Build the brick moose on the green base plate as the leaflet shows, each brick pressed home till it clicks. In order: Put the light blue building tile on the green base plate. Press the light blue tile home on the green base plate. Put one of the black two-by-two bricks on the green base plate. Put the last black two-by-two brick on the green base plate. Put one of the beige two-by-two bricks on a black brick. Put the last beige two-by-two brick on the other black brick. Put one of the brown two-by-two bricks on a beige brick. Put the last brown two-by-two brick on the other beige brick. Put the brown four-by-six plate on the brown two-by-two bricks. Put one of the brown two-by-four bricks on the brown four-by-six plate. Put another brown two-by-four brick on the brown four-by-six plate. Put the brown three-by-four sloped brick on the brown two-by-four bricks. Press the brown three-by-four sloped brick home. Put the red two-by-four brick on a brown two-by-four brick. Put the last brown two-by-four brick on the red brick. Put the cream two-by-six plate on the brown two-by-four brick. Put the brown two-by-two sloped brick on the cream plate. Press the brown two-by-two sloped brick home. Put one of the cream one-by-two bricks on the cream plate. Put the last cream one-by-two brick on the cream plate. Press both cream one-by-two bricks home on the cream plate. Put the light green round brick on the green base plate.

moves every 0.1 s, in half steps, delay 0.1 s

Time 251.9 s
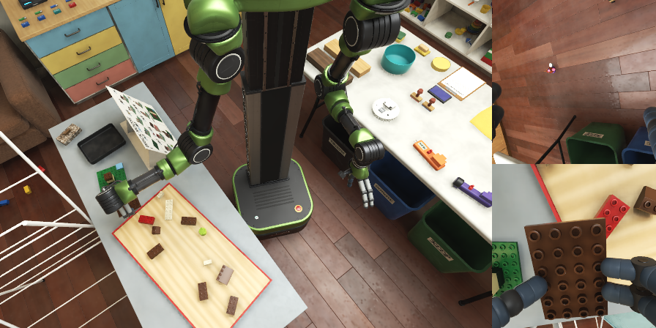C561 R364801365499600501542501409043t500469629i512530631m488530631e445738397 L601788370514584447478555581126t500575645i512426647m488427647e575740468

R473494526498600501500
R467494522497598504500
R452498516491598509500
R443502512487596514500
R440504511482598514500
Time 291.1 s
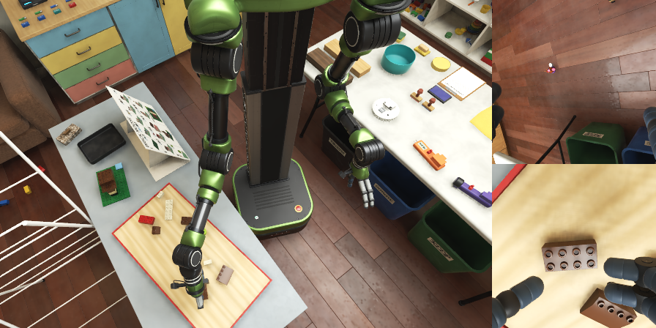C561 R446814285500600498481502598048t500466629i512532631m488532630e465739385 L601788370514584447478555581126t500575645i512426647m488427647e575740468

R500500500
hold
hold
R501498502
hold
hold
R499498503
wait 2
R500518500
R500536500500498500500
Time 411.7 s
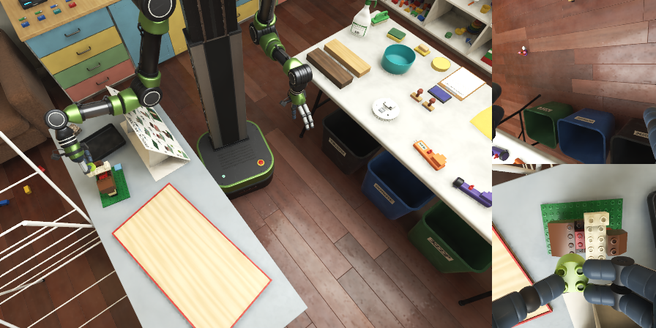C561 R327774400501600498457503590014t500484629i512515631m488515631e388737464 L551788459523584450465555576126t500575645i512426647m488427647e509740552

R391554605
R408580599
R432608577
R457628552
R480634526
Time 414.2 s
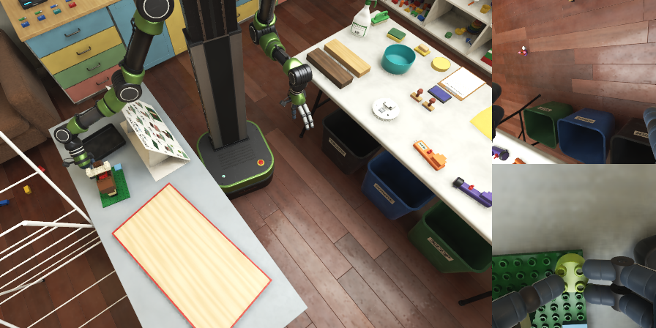C561 R308821415501600498457502590014t500484630i512515631m488515631e372730464 L551788459523584450465555576126t500575645i512426647m488427647e509740552

R506500499
R503504501
R501508502
R501512502
R501514502
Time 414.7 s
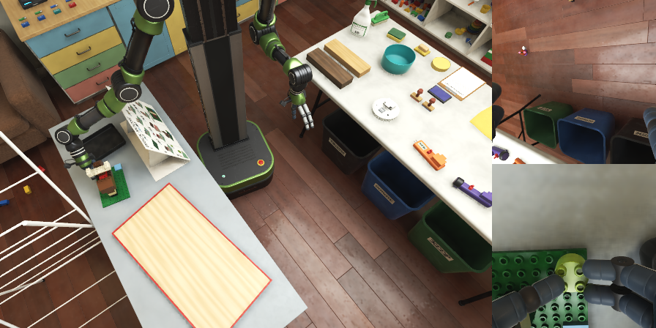C561 R309823415501600498455502589014t500484630i512515631m488515631e372730463 L551788459523584450465555576126t500575645i512426647m488427647e509740552

R501514502
R502514504t500516489m500488493
R504518503t500519488i500486492m500487493
R504520503t500521486i500485492m500486493
Rt500521485i500484491m500485492
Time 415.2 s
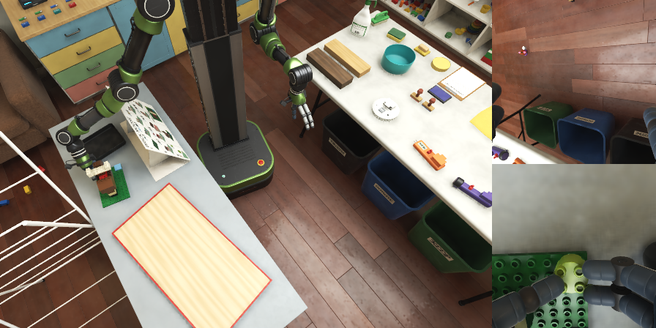C561 R309824415501600498455502589014t500483629i512515630m488515630e370728463 L552788459523584450465555576126t500575645i512426647m488427647e509740552

R504518503
hold
hold
R503508501t500516490i500487494m500488494
R501498502t500506497i500495498m500495498
R501496502t500499500i500501500m500501500
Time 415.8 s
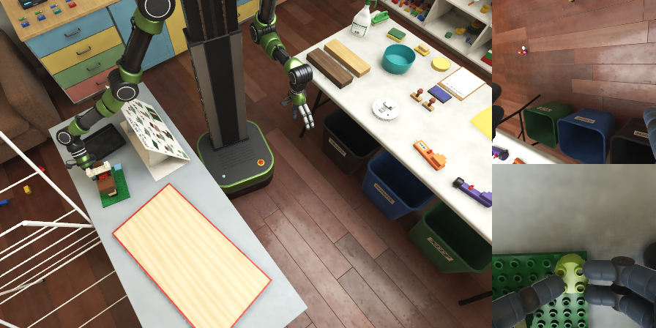C561 R309825415500600498455502589014t500483629i512515630m488515630e369728462 L552788460523584450465555576126t500575645i512426647m488427647e509740552

Rt500498500i500502500m500502500
Rt500497500i500503500m500503500
hold
Rm500502500
Ri500501500m500502500
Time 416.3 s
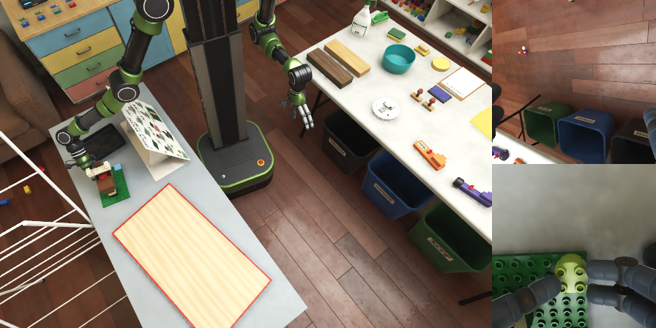C561 R309824415501600498455502589019t500481629i512518630m488517630e371729463 L551788459523584450465555576126t500575645i512426647m488427647e509740552

R503496501t500492500i500509500m500509500
R503492501t500483505i500517505m500517505
R501488502t500482509i500517508m500517508
R499482503i500513507m500513507
R490476515t500494504m500507504
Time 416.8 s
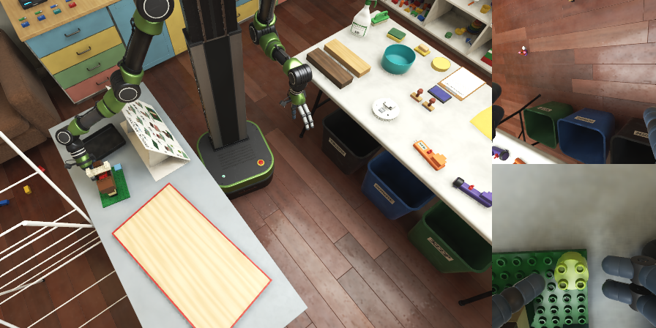C561 R309823415501600498455502589052t500464635i512534636m488533636e371729463 L551788459523584450465555576126t500575645i512426647m488427647e509740552

R477470530
R464452546
R458424556
R463390558
R478364552
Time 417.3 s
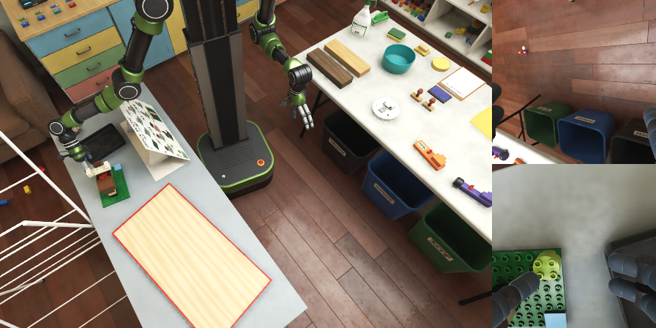C561 R303813422501600498455502589059t500461637i512538638m488538638e371730466 L551788459523584450465555576126t500575645i512426647m488427647e509740552

R492352545
R503358544
R506374542
R506396542
R505418536501498497500
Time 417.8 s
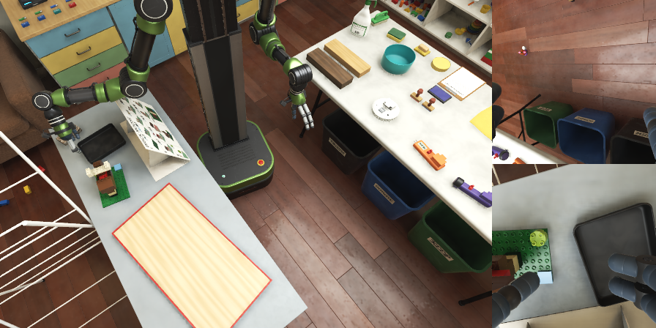C561 R301785432500600498455502589060t500461637i512538638m488538638e376734472 L551788459523584450465555576126t500575645i512426647m488427647e509740552

R504438529
R503458523
hold
R503490505
hold
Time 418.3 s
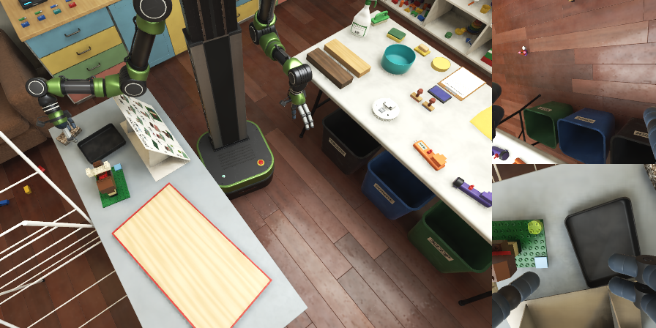C561 R302774437501600498454502589060t500461637i512538638m488538638e376734474 L551788459523584450465555576126t500575645i512426647m488427647e509740552

hold
hold
hold
R501498502
hold
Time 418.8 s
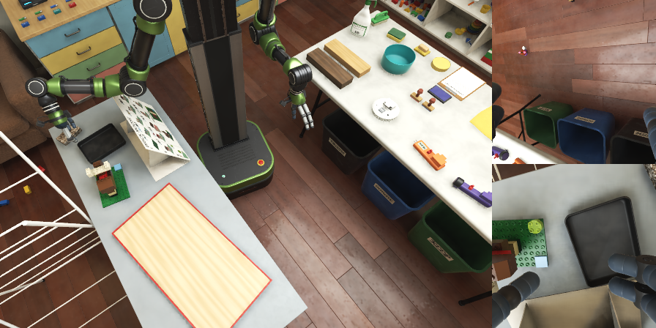C561 R302774437501600498454502589060t500461637i512538638m488538638e376734474 L551788459523584450465555576126t500575645i512426647m488427647e509740552

hold
hold
hold
hold
hold
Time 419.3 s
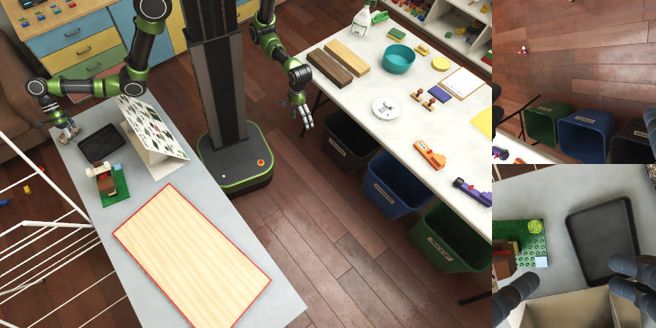C561 R302774437501600498454502589060t500461637i512538638m488538638e376734474 L551788459523584450465555576126t500575645i512426647m488427647e509740552

done
